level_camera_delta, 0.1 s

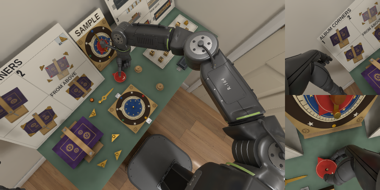R -58 654 294, -7 61 -79, 5 79 61, 29, tips 13 19 105, 20 60 106, 5 60 105, -8 34 56, -18 33 50. L -307 430 -105, 0 100 0, 79 0 -62, 81, tips 13 10 103, 18 -89 104, 3 -90 105, -11 -90 102, -24 -88 86. Base. Camera 685, 8 96 27, 100 -8 0

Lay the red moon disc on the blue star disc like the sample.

R500499499499500500501t500500500i500500500m500501500r500500500l501500501 L500500500500500500500 B500500500
